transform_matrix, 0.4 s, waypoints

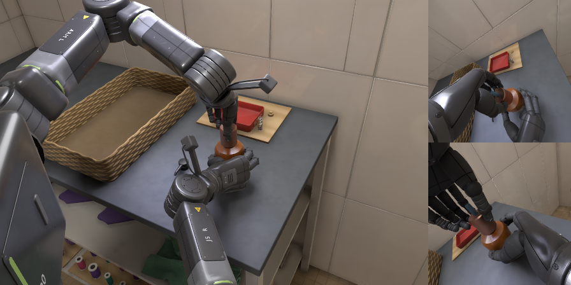R 420 319 893, 14 90 -41, 99 -16 0, 64, tips 16 8 124, 25 87 125, 6 88 125, -10 43 56, -22 42 51. L 423 320 972, 0 0 -100, -36 -93 0, 33, tips 15 -23 124, 21 -71 125, 4 -71 125, -12 -66 122, -28 -68 109. Base. Camera 261 -326 1472, 15 77 -63, 97 -24 -7
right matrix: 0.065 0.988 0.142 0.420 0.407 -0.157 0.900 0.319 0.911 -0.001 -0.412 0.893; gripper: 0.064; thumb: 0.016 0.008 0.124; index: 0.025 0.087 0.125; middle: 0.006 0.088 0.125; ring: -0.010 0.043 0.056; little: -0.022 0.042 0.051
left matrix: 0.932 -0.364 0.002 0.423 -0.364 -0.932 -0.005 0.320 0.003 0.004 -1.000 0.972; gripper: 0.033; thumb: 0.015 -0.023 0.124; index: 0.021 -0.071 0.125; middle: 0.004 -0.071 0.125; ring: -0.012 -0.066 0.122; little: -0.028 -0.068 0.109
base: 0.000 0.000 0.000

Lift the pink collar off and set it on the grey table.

right matrix: 0.071 0.987 0.146 0.422 0.412 -0.163 0.897 0.318 0.909 -0.003 -0.418 0.889; gripper: 0.049; thumb: 0.017 0.057 0.111; index: 0.022 0.062 0.122; middle: 0.005 0.063 0.120; ring: -0.011 0.043 0.055; little: -0.022 0.041 0.051
left matrix: 0.977 0.212 0.000 0.423 0.212 -0.977 -0.001 0.321 0.000 0.001 -1.000 0.974; gripper: 0.018; thumb: 0.016 -0.041 0.119; index: 0.021 -0.058 0.122; middle: 0.004 -0.063 0.122; ring: -0.012 -0.065 0.122
